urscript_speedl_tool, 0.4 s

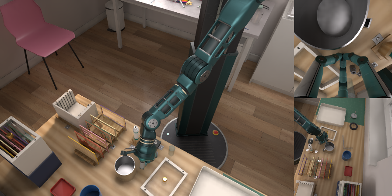R -11 928 418, 0 100 0, 31 0 95, 4, tips 0 -12 152, 8 4 152, -9 5 152. Base. Camera 959, 0 76 65, 100 0 0

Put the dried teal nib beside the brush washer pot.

speedl(in_tool([-0.001, 0.000, -0.007, 0.00, -0.01, -0.12]), a=5)
rq_move(236)
set_thumb([0.000, -0.017, 0.002])
set_index([0.017, 0.011, 0.003])
set_middle([-0.015, 0.010, 0.003])
set_base([0.000, 0.000, 0.000])
